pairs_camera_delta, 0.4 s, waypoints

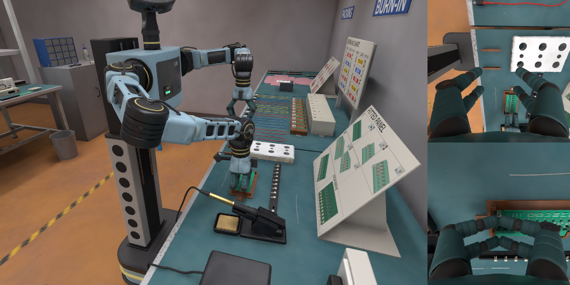R 95 157 818, 7 91 42, 29 -42 86, 0, tips 19 -6 109, 19 8 109, -19 7 109, -19 -5 109. L 118 -109 1021, 1 90 44, 96 12 -26, 54, tips 19 35 131, 19 -35 131, -19 -35 131, -19 35 131. Base. Camera 523, -1 -90 -44

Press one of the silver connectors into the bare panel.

R: position x=-1 y=+3 z=+2 rotation rx=+0.2 ry=-0.2 rz=+0.3 thumb thumb_x=+0 thumb_y=+3 thumb_z=-2 index index_x=+0 index_y=-5 index_z=-3 middle middle_x=+0 middle_y=-3 middle_z=-2 ring ring_x=+0 ring_y=+4 ring_z=-3 | L: position x=+0 y=+0 z=+0 grip=+1 thumb thumb_x=+0 thumb_y=+0 thumb_z=-1 index index_x=+0 index_y=-1 index_z=+0 middle middle_x=+0 middle_y=-1 middle_z=+0 ring ring_x=+0 ring_y=+0 ring_z=+0 | base forward=+0 left=+0 turn_left=+0.0
